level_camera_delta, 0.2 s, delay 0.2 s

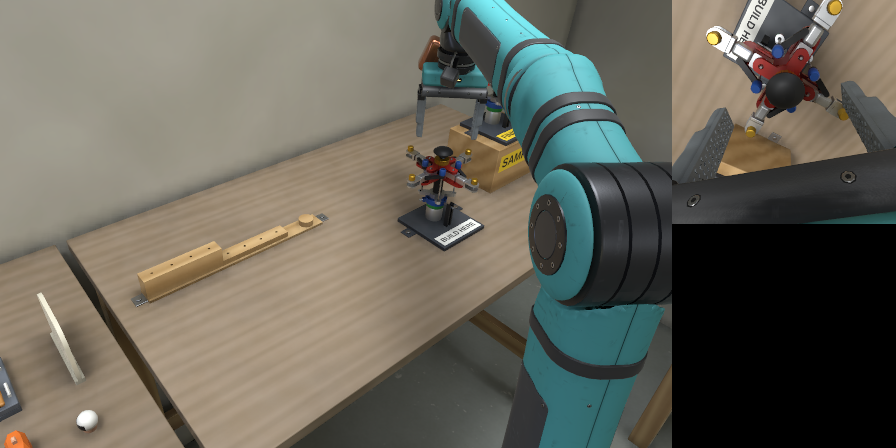R 216 439 909, 1 100 0, -100 1 9, 90. Camera 1499, 1 59 81, 100 -2 0

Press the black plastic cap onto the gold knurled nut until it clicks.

R505453455
